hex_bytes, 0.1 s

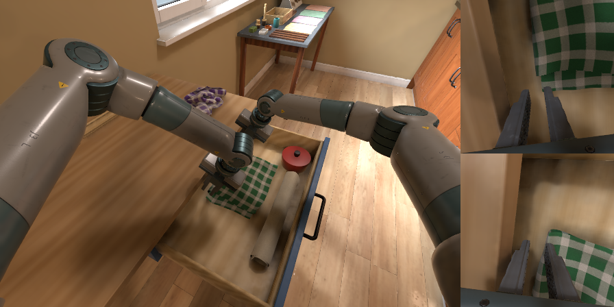R 35 611 627, -36 91 19, 81 41 -42, 24. L -73 610 418, -36 91 19, 81 41 -41, 22. Base. Head -6 46. Camera 1378, 0 72 69, 100 0 0

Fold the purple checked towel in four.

7F77E9785800800800D017F37E878C800800800D49800800800800800
